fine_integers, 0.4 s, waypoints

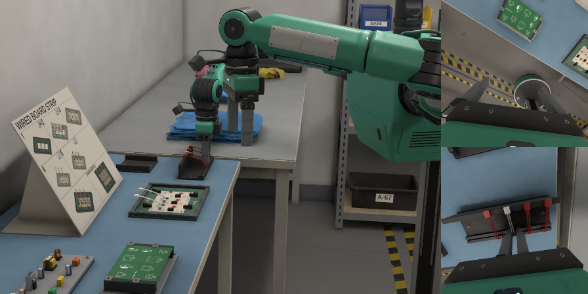R 520 -305 30, 0 0 -100, -34 -94 0, 10. L 582 387 291, 0 0 -100, 0 -100 0, 110. Base. Camera 907 1763 653, -20 -94 -27, -98 20 1
51951,-30484,2986,-30924,5366,-19,1041,58188,38693,29053,31412,9,-31,11000,0,0,0

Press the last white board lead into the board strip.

51974,-30442,4014,-30915,5361,-31,0,58177,38692,29059,31413,9,-16,11000,5,4,0
